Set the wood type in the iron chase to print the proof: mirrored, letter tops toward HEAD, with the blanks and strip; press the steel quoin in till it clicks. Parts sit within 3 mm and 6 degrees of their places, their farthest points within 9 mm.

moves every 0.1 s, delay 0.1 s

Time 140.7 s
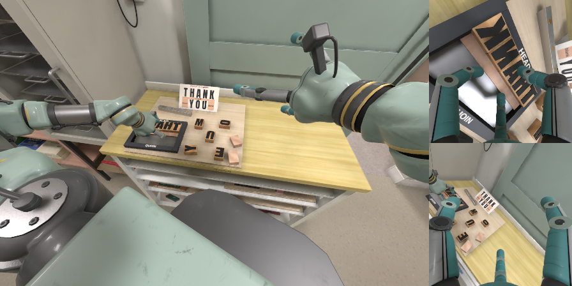C550 R531542326466529589594500535142t500418647i571541647m429541647e618516256 L434626374508586551512449585068t500542646i538480646m463482646e374553306

Lm490496501
Li500499500m492496501
L501500499i498499500m502498500
Li498499501m508500500
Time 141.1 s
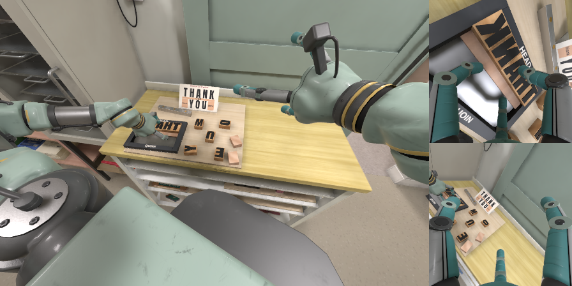C550 R531542326466529589594500535142t500418647i571541647m429541647e618516256 L435626373507586551512448585076t500542646i541482646m453479647e374553306

Li497498501m509501499
Lm509500499
L500499496i496497501m505500499
L500497495i497496501m501500500
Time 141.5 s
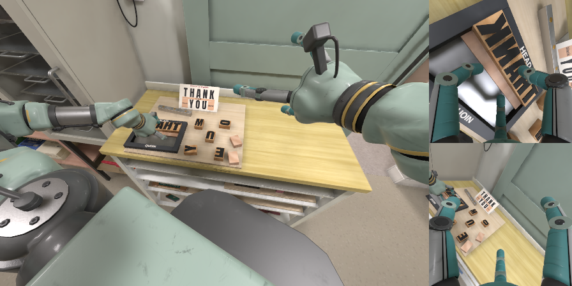C550 R531542326466529589594500535142t500418647i571541647m429541647e618516256 L435627373507586551512448585069t500542646i538480647m463479646e375553307

L499496494i498498500
Li500499500
hold
hold
